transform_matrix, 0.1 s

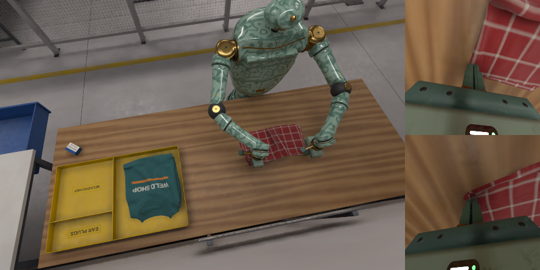R 589 -167 14, 1 1 -100, -100 7 -1, 2. L 595 152 14, 0 -1 -100, -100 5 0, 1. Base. Camera 882 -489 1137, -42 5 -91, 18 98 -3
right matrix: -0.074 -0.997 0.008 0.589 -0.997 0.074 0.013 -0.167 -0.013 -0.007 -1.000 0.014; gripper: 0.002
left matrix: -0.051 -0.999 0.002 0.595 -0.999 0.051 -0.013 0.152 0.013 -0.003 -1.000 0.014; gripper: 0.001
base: 0.000 0.000 0.000

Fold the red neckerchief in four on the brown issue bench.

right matrix: -0.075 -0.997 0.009 0.591 -0.997 0.075 0.012 -0.167 -0.012 -0.008 -1.000 0.011; gripper: 0.006
left matrix: -0.052 -0.999 0.002 0.597 -0.999 0.052 -0.012 0.152 0.012 -0.002 -1.000 0.011; gripper: 0.005
